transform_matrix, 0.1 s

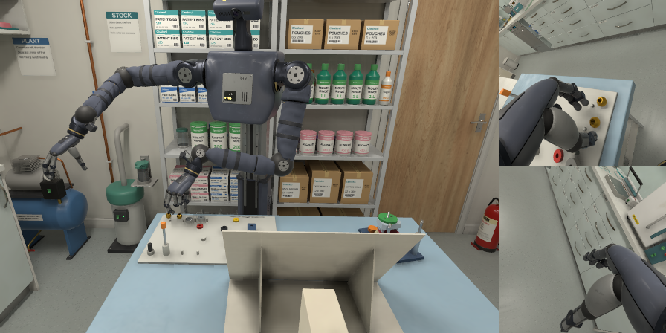R 475 -541 185, 0 0 -100, 91 -42 0, 96, tips 15 -12 123, 21 106 124, 4 106 125, -13 107 122, -28 104 102. L 368 -144 54, 0 0 -100, -89 45 0, 43, tips 15 -17 125, 24 -76 125, 6 -76 125, -10 -40 66, -22 -39 60. Base. Camera 1217 436 615, -88 -30 -37, -33 94 1
right matrix: 0.424 0.906 0.002 0.475 0.906 -0.424 -0.002 -0.541 -0.001 0.002 -1.000 0.185; gripper: 0.096; thumb: 0.015 -0.012 0.123; index: 0.021 0.106 0.124; middle: 0.004 0.106 0.125; ring: -0.013 0.107 0.122; little: -0.028 0.104 0.102
left matrix: -0.451 -0.892 0.004 0.368 -0.892 0.451 0.003 -0.144 -0.004 -0.002 -1.000 0.054; gripper: 0.043; thumb: 0.015 -0.017 0.125; index: 0.024 -0.076 0.125; middle: 0.006 -0.076 0.125; ring: -0.010 -0.040 0.066; little: -0.022 -0.039 0.060
base: 0.000 0.000 0.000

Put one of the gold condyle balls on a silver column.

left matrix: -0.451 -0.893 0.004 0.368 -0.893 0.451 0.002 -0.143 -0.003 -0.002 -1.000 0.043; gripper: 0.033; thumb: 0.015 -0.023 0.124; index: 0.024 -0.072 0.125; middle: 0.006 -0.071 0.125; little: -0.021 -0.039 0.060
